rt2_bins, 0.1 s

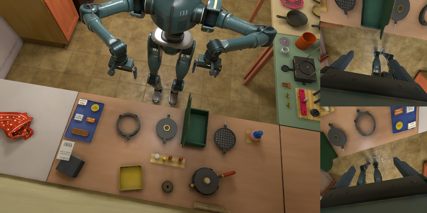R 498 -171 392, 0 0 -100, 0 -100 0, 110. L 382 243 391, 0 0 -100, 0 -100 0, 110. Base. Camera 1020 123 1335, -38 -6 -92, -23 97 3

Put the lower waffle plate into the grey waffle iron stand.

0 128 128 128 128 128 128 0 128 128 128 128 128 128 0 131 138 129
